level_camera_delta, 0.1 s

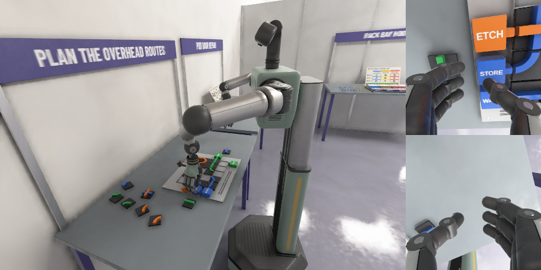R 163 587 1466, 4 100 3, 72 -5 70, 26, tips 0 -23 145, 23 21 146, 0 21 146, -23 21 146. L -84 664 815, -3 100 -5, 55 5 83, 26, tips 0 23 145, 23 -21 146, 0 -21 147, -23 -21 147. Base. Camera 1550, -2 41 91, 100 6 0

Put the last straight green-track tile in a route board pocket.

R500500500500500500501t500500500i500500500m500500500r500500500 L480507456500487500499t500501500i500500500m500500500r500500500 B500500500
